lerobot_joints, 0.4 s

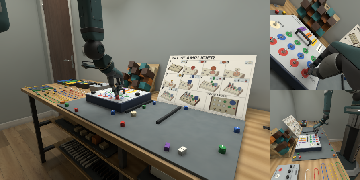R joints 21 59 119 -40 0, 524 -162 95, 8 -3 -100, 93 -36 9, 0, tips 15 40 125, 16 52 125, 7 44 74. Torso joints 818. Base. Camera -104 -406 266, 94 23 -23, 24 -97 -1
{"j1.pos": 21.0, "j2.pos": 58.8, "j3.pos": 119.1, "j4.pos": -40.0, "j5.pos": 0.1, "grip.pos": 0, "thumb_x.pos": 14.9, "thumb_y.pos": 40.2, "thumb_z.pos": 124.6, "index_x.pos": 16.5, "index_y.pos": 52.3, "index_z.pos": 125.3, "middle_x.pos": 6.6, "middle_y.pos": 43.8, "middle_z.pos": 74.2, "t1.pos": 818.1, "forward.pos": 0.0, "left.pos": 0.0, "turn_left.pos": 0.0}

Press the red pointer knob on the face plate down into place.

{"j1.pos": 21.0, "j2.pos": 61.3, "j3.pos": 117.4, "j4.pos": -40.5, "j5.pos": 0.1, "grip.pos": 0, "thumb_x.pos": 15.9, "thumb_y.pos": 48.0, "thumb_z.pos": 121.4, "index_x.pos": 17.7, "index_y.pos": 43.3, "index_z.pos": 122.7, "middle_x.pos": 6.6, "middle_y.pos": 43.9, "middle_z.pos": 69.1, "t1.pos": 817.8, "forward.pos": 0.0, "left.pos": 0.0, "turn_left.pos": 0.0}
